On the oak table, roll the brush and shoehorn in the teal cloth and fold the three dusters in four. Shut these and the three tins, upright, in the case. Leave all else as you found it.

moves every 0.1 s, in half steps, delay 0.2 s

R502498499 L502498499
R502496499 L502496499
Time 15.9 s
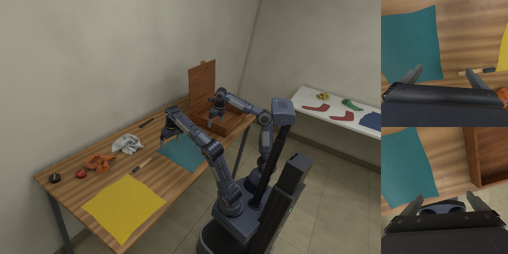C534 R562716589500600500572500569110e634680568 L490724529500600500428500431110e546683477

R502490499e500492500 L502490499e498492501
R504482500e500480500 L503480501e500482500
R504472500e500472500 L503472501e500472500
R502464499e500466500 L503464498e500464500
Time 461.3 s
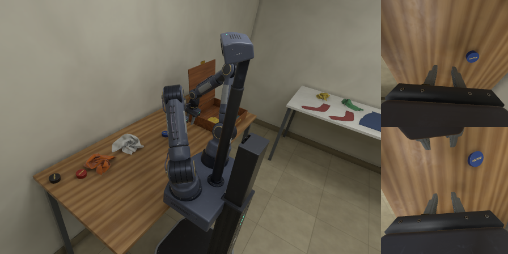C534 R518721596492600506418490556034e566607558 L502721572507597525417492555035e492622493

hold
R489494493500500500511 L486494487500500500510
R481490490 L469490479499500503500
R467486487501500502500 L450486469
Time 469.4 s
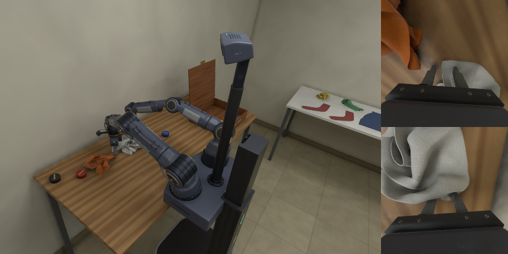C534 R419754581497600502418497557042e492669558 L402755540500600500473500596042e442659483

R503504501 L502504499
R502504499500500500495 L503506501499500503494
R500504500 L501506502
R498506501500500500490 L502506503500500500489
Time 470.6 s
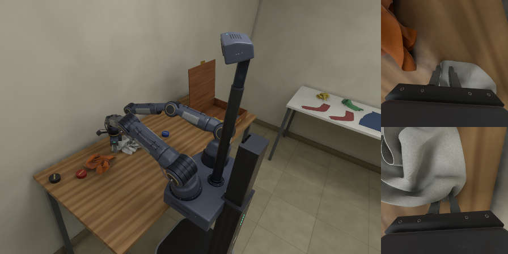C534 R417756582497600502418497557016e490675557 L401756542499600501474499596016e442662484

R499504503 L503504505
R501504502500500500497 L502506503500500500496
R501504502 L502504503
R500506500 L502504503500500500495
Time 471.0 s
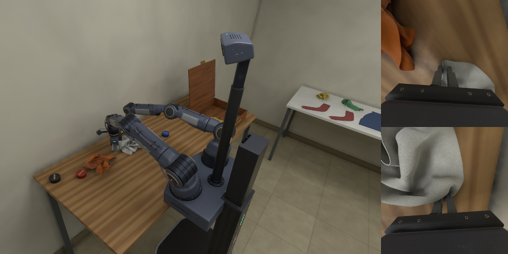C534 R416756583497600502418497557005e490679556 L401756543499600500473500596010e443663485

R498504501500500500495 L501506506499500498495
L502508503
R501506502 L503508501
L503506501
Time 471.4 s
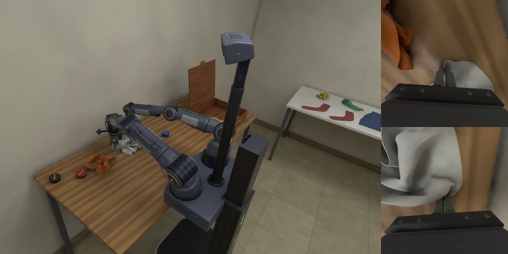C534 R415756583497600502418497557003e489682556 L401755544499600500473500596005e443664486

R503504498
L504506500
L503506498
hold
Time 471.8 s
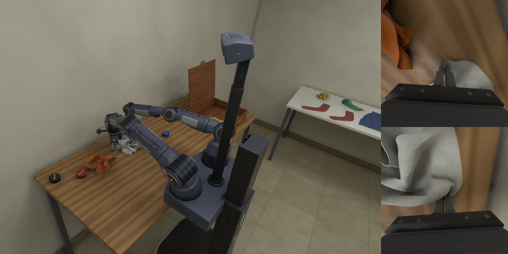C534 R415756584497600502418497557003e489683555 L401755545500600500473500596005e443665486

L503506498500500500490
hold
hold
hold
hold
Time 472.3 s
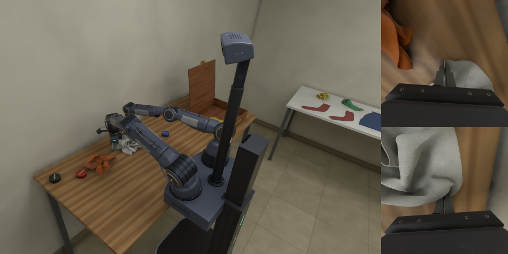C534 R415756584497600502418497557003e489683555 L401755545499600500473500596004e443664486

hold
hold
R509492495500498500500 L506490494500502500500
R517480493501494502500 L511478491501504502500
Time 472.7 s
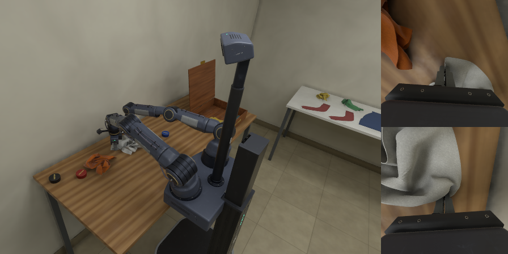C534 R415756584497600502418497557003e489683555 L401755545499600500473500596002e443664486

R523466491504486502500 L516466488502510503500
R527458491505480504500 L517460490503512505500
R529458495506478506500 L516460491503514505500
R530462499507476505500 L514464492501514506500
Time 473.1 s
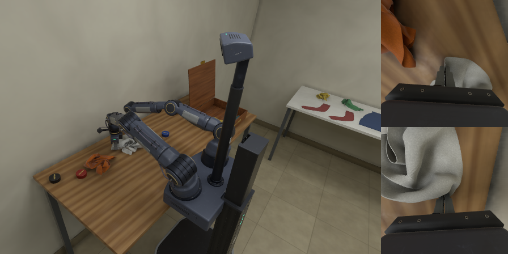C534 R417753583496600503415495552003e491671558 L402752543498600501477499597002e443658484

R529466502506476503500 L512468493502514508500
R529468502505476504500 L510470494504514507500
R530470504505478504500 L510470494503514505500
R530470504507478505500 L512470493503514505500
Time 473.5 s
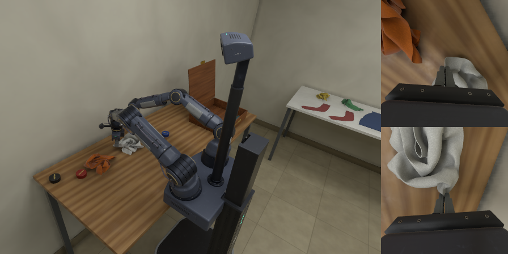C534 R424744582492599507407490535003e499651561 L405744542493600504488495599002e445647479

R529470502507478505500 L515470494504514507500
R530466499506476503500 L517468493502514508500
R530466496506476503500 L516466491502514508500
R529466497508476502500 L515468489502514508500
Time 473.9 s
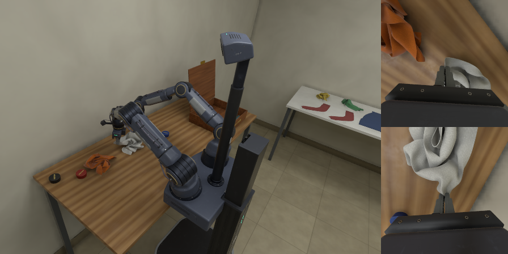C534 R429739583487599510403485520003e504643562 L407738541490599507497493600002e447642476

R529466495510478501500 L516468488502514508500
R529466495510478501500 L519468489501514509500
R529466495508478502500 L519468489501514509500
R531468494508478502500 L519470489502512508500
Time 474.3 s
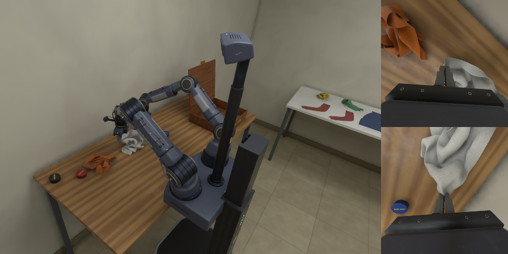C534 R435732583484598513401483503003e511635563 L410732539485598510508491599002e450634472

R531468494508478502500 L519470489502512508500
R530466492510476501500 L519468489501514509500
R531466494510476501500 L519468489501514509500
R530466492508478502500 L521468488502512508500
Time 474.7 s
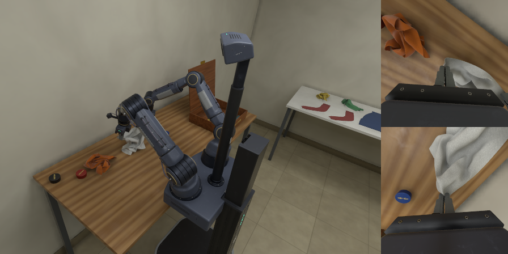C534 R441725581480597516403482485003e519626562 L414725537479597513518491598002e454627468

R528466493508478502500 L521468488502512508500
R528466493508478502500 L521466488502514508500
R530464492510478501500 L521464488501514509500
R529464490510478501500 L521464488501514509500
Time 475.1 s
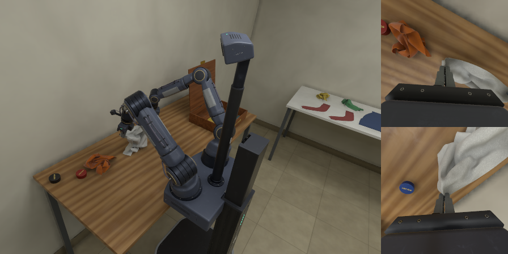C534 R447718580475595519407482468003e527620561 L418718535475595516527491596002e458621463

R527460491510476501500 L521462488502514508500
R525460492508478502500 L521462488503512510500
R525458492511480503500 L521462488502510511500
R527458491514480504500 L521460488502510511500
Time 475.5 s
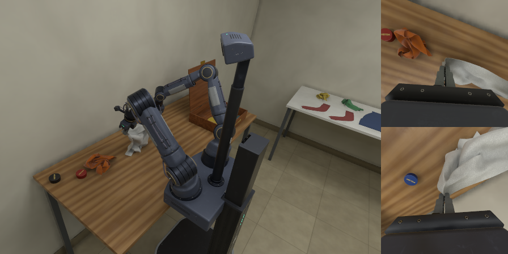C534 R452710578471593521414484451003e536614560 L422711532470593520538492592002e462616457

R526456489515480503500 L519456489503510512500
R524454490515480503500 L519454489503510512500
R524452490515482503500 L521454488503508512500
R525450492516482504500 L521454488503508512500
